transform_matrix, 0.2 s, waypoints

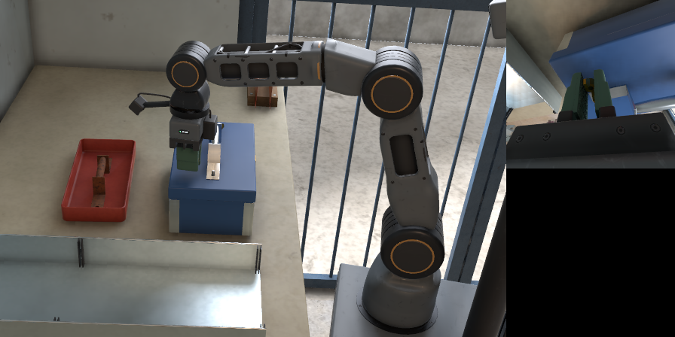R 484 1 956, 0 1 -100, 6 -100 -1, 13. Base. Camera 212 1094 1648, 12 -84 -53, -98 -18 6
matrix: 0.998 0.058 -0.005 0.484 0.058 -0.998 0.006 0.001 -0.005 -0.006 -1.000 0.956; gripper: 0.013
base: 0.000 0.000 0.000

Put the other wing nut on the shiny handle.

matrix: 0.957 0.289 -0.006 0.469 0.289 -0.957 0.005 -0.002 -0.005 -0.006 -1.000 0.966; gripper: 0.000
